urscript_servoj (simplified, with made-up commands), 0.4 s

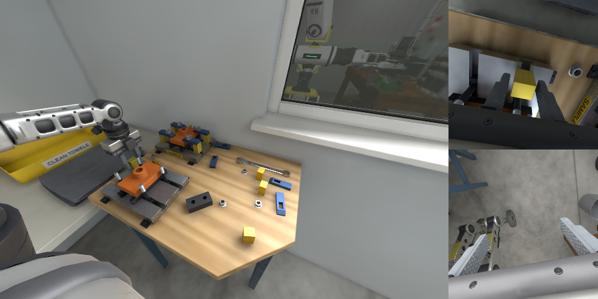R joints 117 101 -94 125 -81 111 -150, 269 -419 206, 0 0 -100, -7 -100 0, 110. L joints 70 90 -80 90 90 -80 90, 353 540 64, 0 0 -100, 100 1 0, 41. Torso joints 431. Base. Camera 118 37 457, 71 34 -61, 43 -90 0
right: servoj([2.0406, 1.7560, -1.6410, 2.1742, -1.4108, 1.9366, -2.6155])
right: rq_move(0)
left: servoj([1.2218, 1.5732, -1.3912, 1.5700, 1.5765, -1.4015, 1.5745])
left: rq_move(159)
set_torso([0.431])
set_base([0.000, 0.000, 0.0000])

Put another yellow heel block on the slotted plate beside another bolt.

right: servoj([2.0408, 1.7576, -1.6409, 2.1740, -1.4111, 1.9367, -2.6172])
left: servoj([1.2504, 1.5889, -1.3514, 1.6097, 1.5774, -1.4684, 1.5816])
